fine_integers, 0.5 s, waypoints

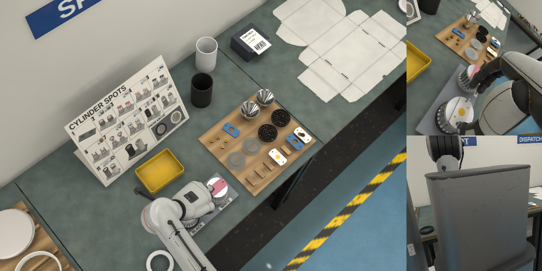R 446 -232 122, -1 -1 -100, -8 -100 1, 76, tips 21 18 177, 34 115 178, 9 115 178, -14 57 94, -31 56 85. Base. Camera 156 124 1566, 27 -36 -89, -75 -66 4
44555,-23221,12236,31322,-1197,-127,7561,2143,1790,17682,3351,11487,17793,903,11476,17815,-1406,5709,9406,-3056,5560,8458,0,0,0

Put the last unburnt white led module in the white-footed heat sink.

42591,-31596,14236,31063,4426,-46,7584,2068,1769,17680,3444,11445,17796,901,11465,17817,-1408,5708,9409,-3019,5530,8413,-5,-5,0
